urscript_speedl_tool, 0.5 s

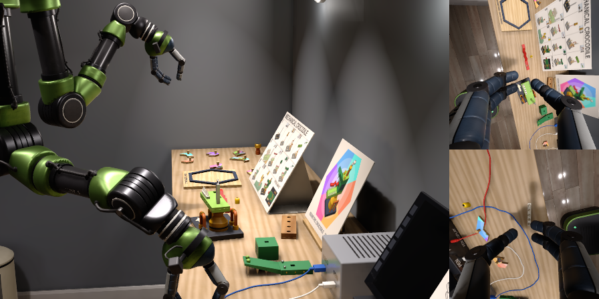R -50 516 963, 16 98 -9, -98 17 12, 21, tips 0 -19 145, 12 19 146, -12 19 146. L -166 206 1902, 31 91 26, 95 -27 -17, 20, tips 0 19 146, 12 -18 146, -12 -17 147. Base. Camera 650, 0 23 97, 100 1 0

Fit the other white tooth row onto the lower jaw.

speedl(in_tool([0.003, -0.001, 0.083, -0.23, -0.08, 0.10]), a=5) # right
rq_move(203) # right
set_thumb([0.000, 0.000, 0.000]) # right
set_index([0.000, 0.000, 0.000]) # right
set_middle([0.000, 0.000, 0.000]) # right
speedl(in_tool([-0.001, 0.001, 0.000, 0.00, 0.00, 0.00]), a=5) # left
rq_move(215) # left
set_thumb([0.000, 0.000, 0.000]) # left
set_index([0.000, 0.000, 0.000]) # left
set_middle([0.000, 0.000, 0.000]) # left
set_base([0.000, 0.000, 0.000])
